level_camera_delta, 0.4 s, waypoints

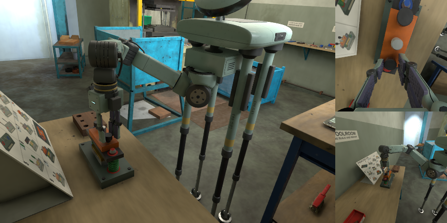R -157 380 581, 0 100 0, 64 0 77, 32. Base. Camera 523, 3 44 90, 100 -7 0

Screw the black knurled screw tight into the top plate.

R506499501501390500500 B500500500
